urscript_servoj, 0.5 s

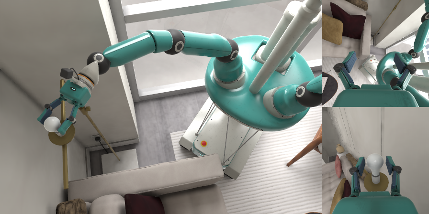R joints 18 39 35 59 30 105, 770 -431 1393, 99 13 4, 13 -99 -1, 56. L joints 28 -9 87 36 94 118, 367 288 1335, 36 -72 -60, -67 -64 38, 96. Torso joints 580. Camera 800 -41 2063, -33 -23 -91, -56 83 -1
servoj([0.3058, 0.6873, 0.6035, 1.0325, 0.5180, 1.8289]) # right
rq_move(105) # right
servoj([0.4862, -0.1559, 1.5118, 0.6264, 1.6492, 2.0544]) # left
rq_move(0) # left
set_torso([0.580])

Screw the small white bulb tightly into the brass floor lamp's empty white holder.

servoj([0.3057, 0.6833, 0.6118, 1.0421, 0.5156, 1.8196]) # right
rq_move(211) # right
